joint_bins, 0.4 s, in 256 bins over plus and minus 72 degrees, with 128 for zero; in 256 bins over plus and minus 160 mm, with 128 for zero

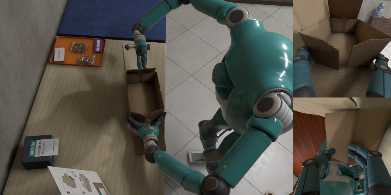R joints 73 72 -89 78 8 73 -132, 469 -201 114, -8 99 -12, 13 -11 -99, 31, tips 0 -25 146, 12 24 146, -12 22 146. L joints 62 57 -73 91 -11 34 157, 471 35 32, 8 -97 -25, -100 -8 0, 126, tips 0 91 137, 12 -84 142, -12 -82 142. Torso joints 450. Base. Camera 552 753 1171, -7 -58 -81, -100 5 4

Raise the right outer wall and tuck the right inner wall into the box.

146 150 117 170 100 72 131 36 128 131 129 128 124 129 128 125 128 128 128 128 128 128 128 128 255 128 128 128 128 128 128 128 128 128 128 128 128 128
